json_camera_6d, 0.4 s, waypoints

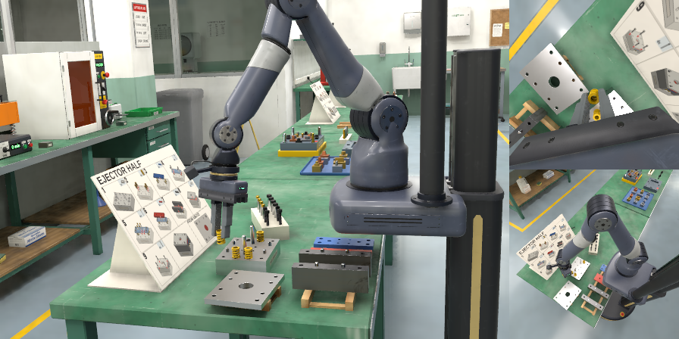R -77 142 1317, -6 100 8, -77 -10 64, 19. Base. Camera 531, -5 -98 -21
{"arm": {"position": [-0.077, 0.142, 1.317], "rotation": [-0.641, 0.026, -0.767, -0.766, -0.096, 0.636], "gripper": 0.019}, "base": [0.000, 0.000, 0.000]}

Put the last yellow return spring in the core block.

{"arm": {"position": [-0.051, 0.121, 1.360], "rotation": [-0.258, 0.048, -0.965, -0.966, -0.006, 0.258], "gripper": 0.000}, "base": [0.000, 0.000, 0.000]}
